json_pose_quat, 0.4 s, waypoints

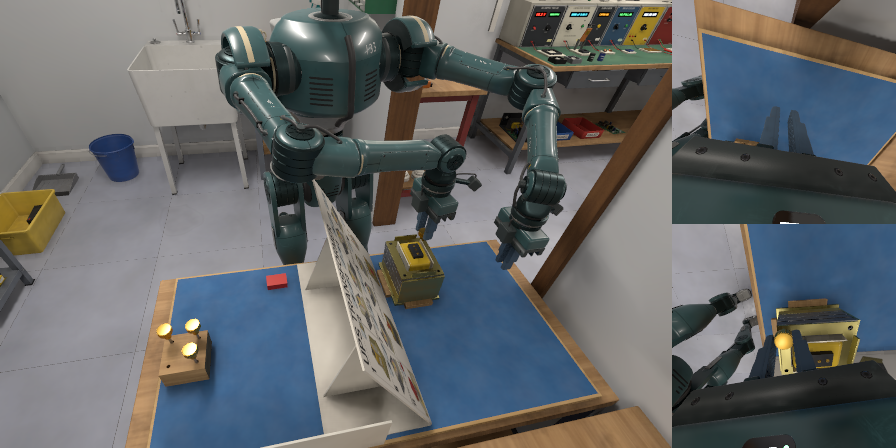R 406 90 134, 0 0 -100, 100 -7 0, 24. L 541 226 104, 0 0 -100, 97 -23 0, 13. Base. Camera 869 -382 693, -67 34 -66, 42 91 4
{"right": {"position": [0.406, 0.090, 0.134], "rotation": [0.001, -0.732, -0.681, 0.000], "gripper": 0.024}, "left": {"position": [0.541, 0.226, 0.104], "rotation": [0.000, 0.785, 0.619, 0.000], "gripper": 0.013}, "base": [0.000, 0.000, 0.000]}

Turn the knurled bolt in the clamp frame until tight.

{"right": {"position": [0.406, 0.091, 0.133], "rotation": [0.000, -0.965, -0.264, 0.000], "gripper": 0.012}}
